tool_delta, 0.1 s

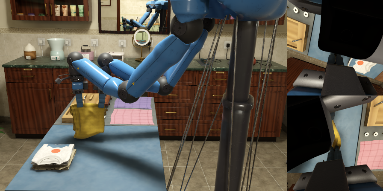R -200 469 1338, -11 99 -1, -17 -1 99, 4. L -302 461 1320, 3 100 7, 19 6 -98, 6. Base. Camera 644, 1 30 95, 100 -2 0

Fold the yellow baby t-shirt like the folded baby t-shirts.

R500500500500500500496 L500500500 B500500500
